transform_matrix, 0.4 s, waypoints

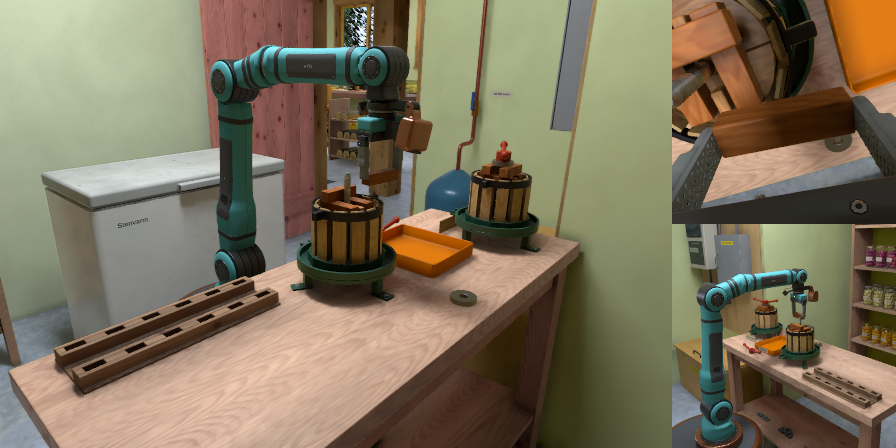R 444 448 271, 0 0 -100, -68 73 0, 93. Base. Camera 1502 406 500, -95 -5 -32, -6 100 0
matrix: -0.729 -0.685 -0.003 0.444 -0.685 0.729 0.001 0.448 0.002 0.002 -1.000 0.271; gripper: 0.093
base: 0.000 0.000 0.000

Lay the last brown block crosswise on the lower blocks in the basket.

matrix: -0.639 -0.769 0.002 0.480 -0.769 0.639 0.000 0.394 -0.001 -0.002 -1.000 0.266; gripper: 0.083
